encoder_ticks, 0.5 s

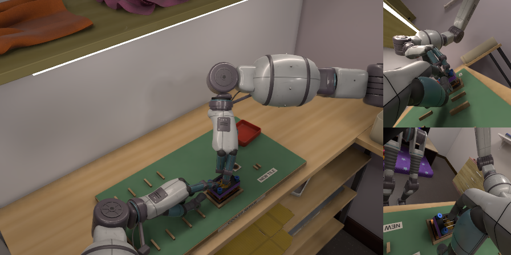R joints 79 31 -67 88 102 -89 -83, 626 -32 82, -1 3 -100, -71 71 3, 42, tips 22 17 147, 21 103 153, 8 55 93. L joints 49 42 -44 89 125 -60 -85, 624 93 23, -1 -61 -79, 0 79 -61, 0, tips 44 -96 117, 40 -137 149, 7 -50 80. Torso joints 502. Base. Camera 135 471 799, 61 -48 -63, -64 -77 -3
2946,2399,1285,3054,3207,1034,1104,42,22,17,147,21,103,153,8,55,93,2610,2531,1545,3060,3466,1363,1079,0,44,-96,117,40,-137,149,7,-50,80,502,0,0,2048

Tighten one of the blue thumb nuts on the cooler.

2961,2378,1270,3038,3197,1001,1076,18,24,33,133,26,83,135,8,54,94,2620,2534,1528,3067,3435,1374,1093,0,44,-96,117,39,-118,155,7,-50,80,501,0,0,2048
